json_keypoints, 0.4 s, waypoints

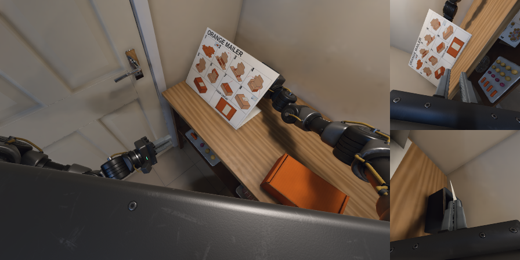R 802 -243 916, 94 28 -19, 26 -24 93, 0. L 375 156 911, 72 -67 -19, -33 -9 -94, 19. Base. Head 8 60. Camera 116 10 1482, 49 7 -87, 14 -99 0
{"right": {"points": [689.2, -277.1, 938.4, 799.5, -240.8, 906.4, 804.7, -245.8, 925.2]}, "left": {"points": [288.3, 236.2, 934.1, 368.1, 154.5, 892.3, 381.3, 158.0, 929.2]}, "base": [0.0, 0.0, 0.000], "head": [0.145, 1.052]}

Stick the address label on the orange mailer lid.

{"right": {"points": [560.4, -353.6, 963.2, 669.3, -312.9, 931.7, 674.5, -317.4, 950.5]}, "left": {"points": [288.1, 235.8, 934.2, 368.0, 154.2, 892.4, 381.2, 157.7, 929.3]}, "head": [0.143, 1.051]}
